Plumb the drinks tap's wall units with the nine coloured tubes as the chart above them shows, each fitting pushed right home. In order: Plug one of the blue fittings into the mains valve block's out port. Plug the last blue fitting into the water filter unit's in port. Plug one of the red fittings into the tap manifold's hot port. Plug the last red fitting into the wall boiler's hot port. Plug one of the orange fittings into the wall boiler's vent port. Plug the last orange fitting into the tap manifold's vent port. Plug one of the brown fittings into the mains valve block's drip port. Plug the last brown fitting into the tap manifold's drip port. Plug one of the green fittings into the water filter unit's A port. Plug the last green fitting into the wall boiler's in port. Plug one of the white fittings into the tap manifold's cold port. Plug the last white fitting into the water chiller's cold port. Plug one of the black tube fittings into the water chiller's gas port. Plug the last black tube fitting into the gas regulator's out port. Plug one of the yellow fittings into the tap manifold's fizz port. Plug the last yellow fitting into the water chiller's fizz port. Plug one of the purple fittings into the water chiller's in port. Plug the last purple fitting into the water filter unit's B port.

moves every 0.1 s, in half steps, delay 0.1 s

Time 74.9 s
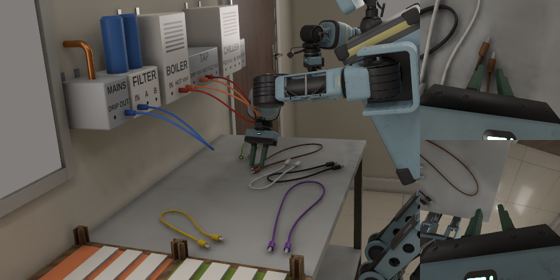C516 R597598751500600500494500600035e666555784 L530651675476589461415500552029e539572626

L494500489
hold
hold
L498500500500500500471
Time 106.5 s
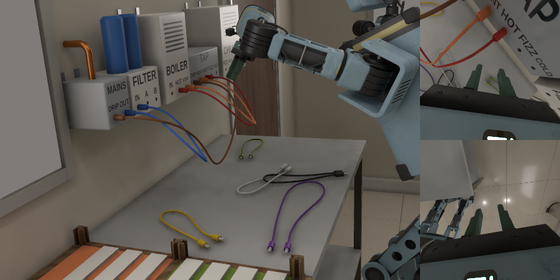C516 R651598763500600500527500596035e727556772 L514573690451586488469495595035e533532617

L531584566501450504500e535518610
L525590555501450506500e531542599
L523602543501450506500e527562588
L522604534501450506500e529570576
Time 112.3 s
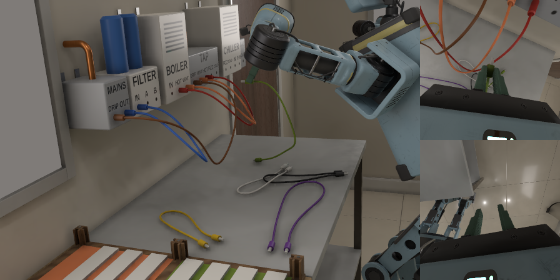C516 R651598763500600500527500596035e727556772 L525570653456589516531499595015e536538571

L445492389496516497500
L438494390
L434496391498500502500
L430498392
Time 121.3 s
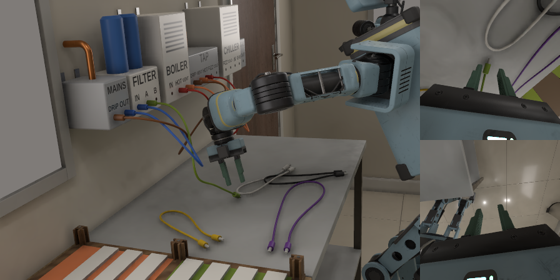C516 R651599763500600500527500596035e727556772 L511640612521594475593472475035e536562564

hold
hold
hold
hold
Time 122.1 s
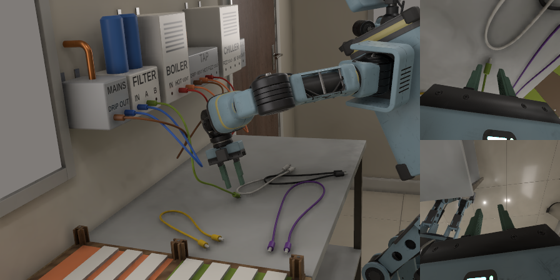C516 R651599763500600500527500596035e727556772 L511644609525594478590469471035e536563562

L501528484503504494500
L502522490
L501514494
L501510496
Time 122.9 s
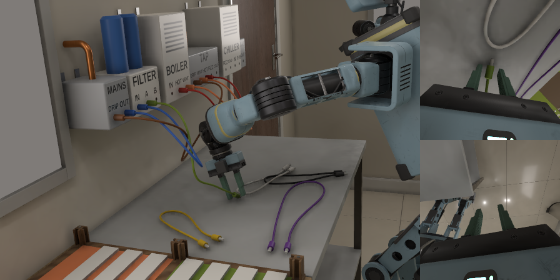C516 R651599763500600500527500596035e727556772 L511649606527594478589467469033e536565562

hold
hold
hold
hold
L502482498
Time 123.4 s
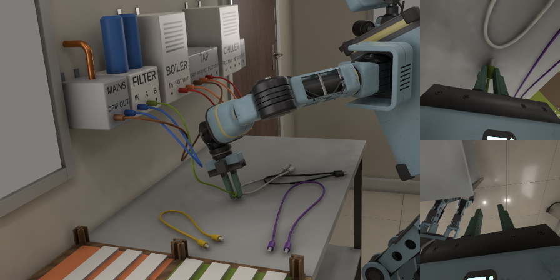C516 R651599763500600500527500596035e727556772 L511649606527594478589467469015e536565562

L514464492502496500500
L547462474508486501500
L581472453512476502500
L599490444513468504500
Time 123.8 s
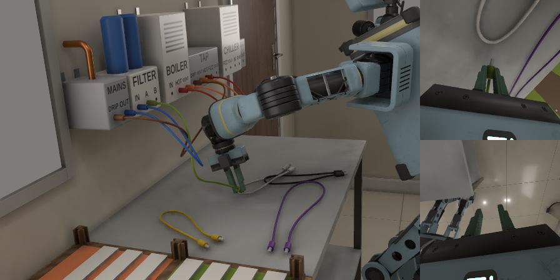C516 R651599764500600500527500596035e727556772 L518643602527595484592469474015e546564548

L605496447515462505500e613516398
L592464472517460505500e615518411
L573422501517458505500e603518435
L546392524515458507500e572514460
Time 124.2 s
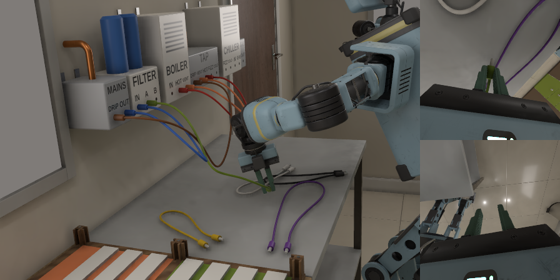C516 R651598763500600500527500596035e727556772 L539636594524597503597476498015e570567529

L521382540515460509500e538514482
L503380549514460511500e509508495
L493378552512458510500e485504505
L485378552512458512500
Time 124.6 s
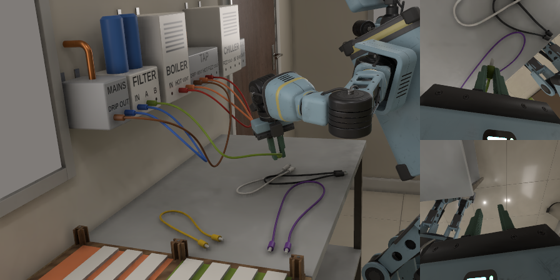C516 R651599763500600500527500596035e727556772 L543614602515597518596482522015e575569526

L476378553512460512500
L463380548510460514500
L448384544509458516500
L425398531509458516500
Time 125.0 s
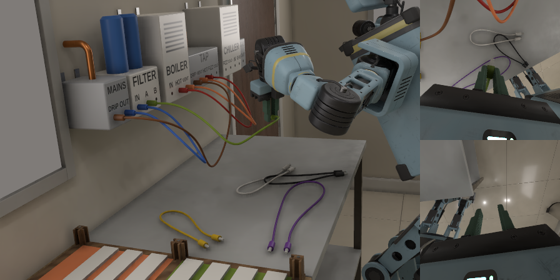C516 R651599763500600500527500596035e727556772 L538588612497596527586488550015e565566531

L403416519507458516500
L382446503505456517500
L370472489503456519500
L365486482503458519500
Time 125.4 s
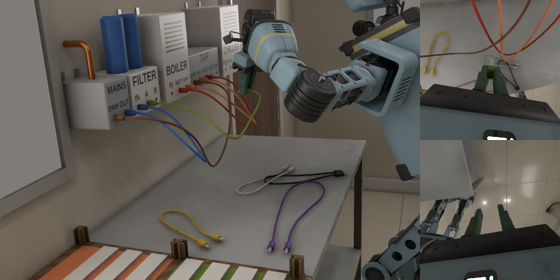C516 R651599763500600500527500596035e727556772 L518570616477593528566494575015e554560540

L367494485501460516500
L378502499500470514500
L398508516498482510500
L427508520499490506500
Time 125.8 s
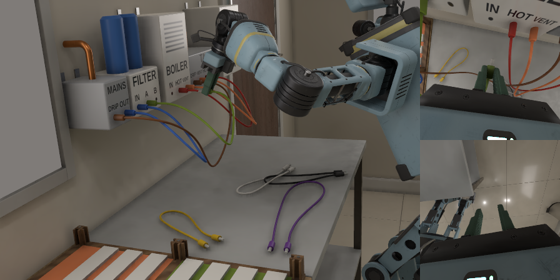C516 R651599763500600500527500596035e727556772 L490569613460589520543499590015e548558546

L456504517e484490524
L480502509e492492513
Le497498504
hold
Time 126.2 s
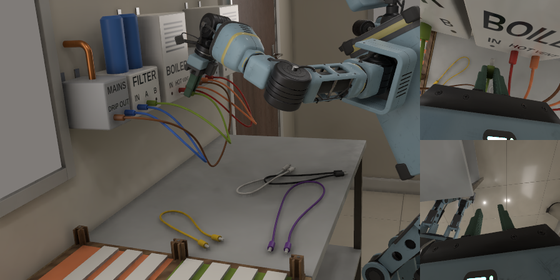C516 R651599763500600500527500596035e727556772 L479570616457588518539500592015e544556551

hold
hold
L486498500
L472496499
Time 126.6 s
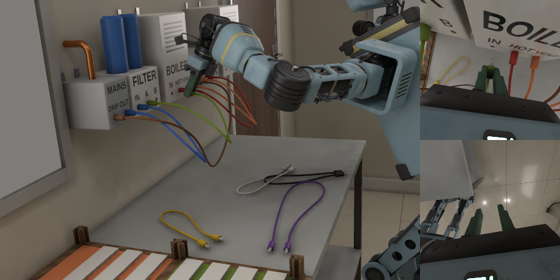C516 R651599763500600500527500596035e727556772 L478570616457588518539500592015e543556552

L473498503
L479500506
L483500507
L486500508
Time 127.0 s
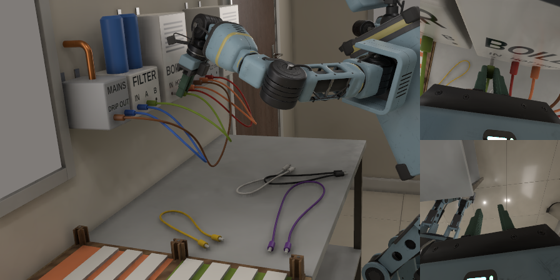C516 R651599763500600500527500596035e727556772 L473569617457588518539500592015e541555554

hold
hold
L498500502
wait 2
L491500505
L484500507e496492509
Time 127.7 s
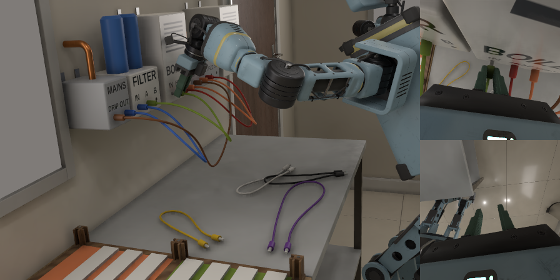C516 R651598763500600500527500596035e727556772 L472569618457588518539500592015e540555556

L480500509e496490511
L480500509
L478500508
L476500510
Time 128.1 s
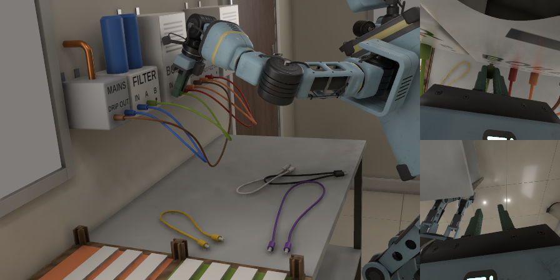C516 R652599763500600500527500596035e727556772 L470569618458589518539500592015e539553558

hold
L483500507
hold
hold
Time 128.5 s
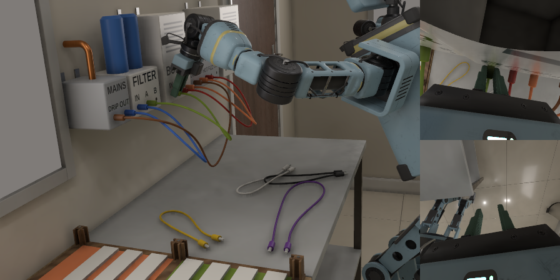C516 R652598763500600500527500596035e727556772 L469569619458589518539500592015e539553559

L493500503
L502500498
L504500499
hold
hold
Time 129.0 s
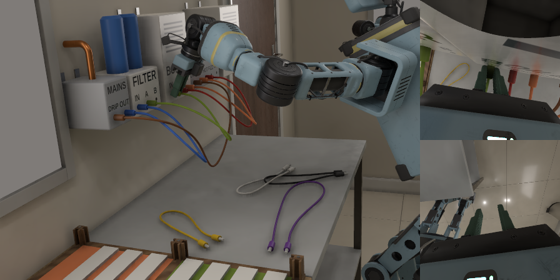C516 R651599763500600500527500596035e727556772 L469570619457588518539500592015e540554557

L502500500500500500520
L500500502
hold
hold
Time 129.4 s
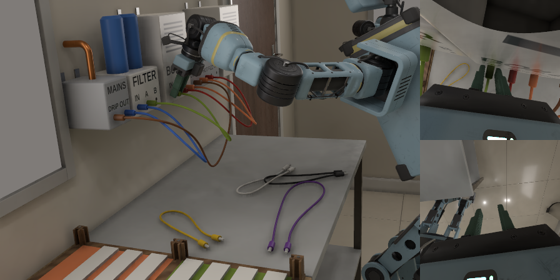C516 R651599763500600500527500596035e727556772 L470570619456588518539500592035e540554557

hold
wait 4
L500500498
hold
hold
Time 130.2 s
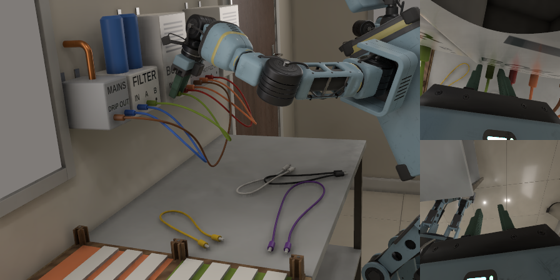C516 R651599763500600500527500596035e727556772 L470570619456588518539500592035e540554557

hold
L513488494
L530474489
L558462492
L582458506
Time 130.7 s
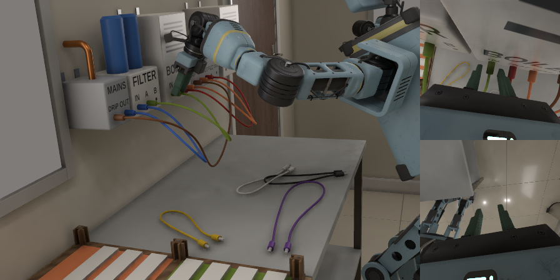C516 R651599763500600500527500596035e727556772 L474566617456588518539500592035e541554555

L595476537
L599498570500502498500
L598510586500512498500
L596512588500526498500e488486522
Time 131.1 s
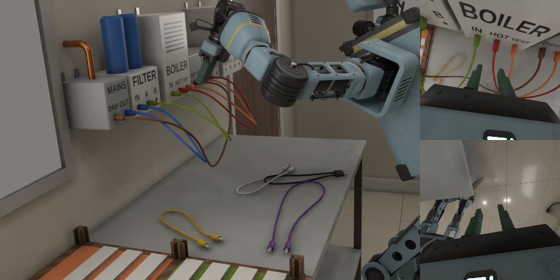C516 R651598763500600500527500596035e727556772 L493562625456588519539500592035e542553554

L593512585500542498500e491484517
L587512580498556498500
L584514578498564498500
L584514578498566498500
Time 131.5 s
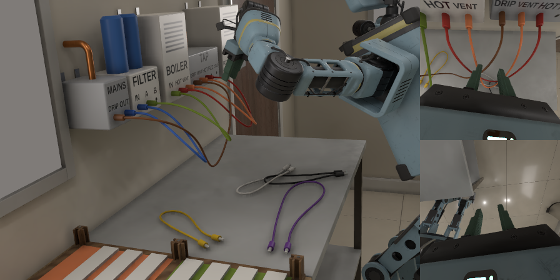C516 R651598763500600500527500596035e727556772 L515564645466588531569501573035e538550560

L584516576498566498500
L584518574500566498500
L585524570500566498500e483492538
L586528566498564498500
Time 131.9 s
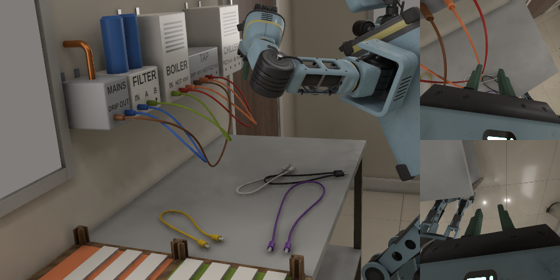C516 R651599763500600500527500596035e727556772 L531567659483589542593501537035e535550566

L585532562498564498500
L585540558500564500500
L583548549500564500500
L580556541500564500500
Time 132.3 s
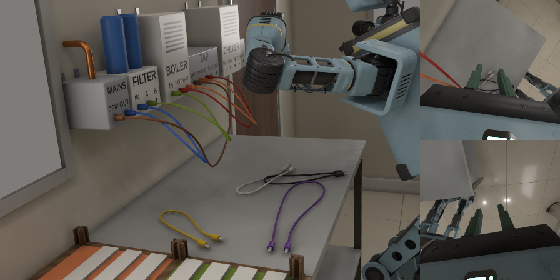C516 R651599763500600500527500596035e727556772 L550575672505590544599500489035e531549577

L576572528500562500500e486524544
L571588513498554500500e489530537
L558604496500536500500e494544513
L544614481500520500500e499552496
